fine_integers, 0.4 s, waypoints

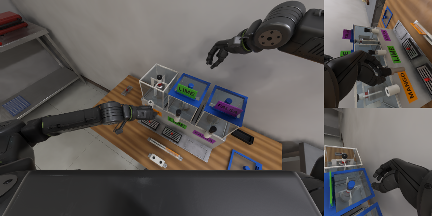R 511 -198 485, 1 21 -98, 98 18 5, 12, tips 12 27 104, 20 52 105, 6 52 105, -9 34 55, -18 33 50. L 397 64 283, 61 -8 -79, 14 99 0, 20, tips 12 -22 105, 20 -55 106, 5 -54 105, -9 -36 47, -18 -35 42. Base. Head 0 57. Camera 123 0 763, 54 0 -84, 0 -100 0
51113,-19811,48506,-19157,-23178,-2526,1238,1202,2694,10427,1995,5201,10515,565,5183,10472,-857,3402,5530,-1793,3295,5021,39652,6443,28315,1767,24719,-564,1973,1244,-2203,10466,2048,-5506,10587,476,-5366,10461,-863,-3612,4666,-1836,-3545,4244,0,0,0,17,9989

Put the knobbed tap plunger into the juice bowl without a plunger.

51116,-19834,48493,-19150,-23174,-2529,1242,1205,2671,10431,1997,5123,10519,563,5190,10470,-859,3406,5536,-1769,3295,5029,49485,7081,34708,6296,24155,-2219,511,1499,-3903,9966,1849,-4537,10308,524,-4814,10293,-873,-3631,4640,-1803,-3545,4242,7,-9,2,22,9983
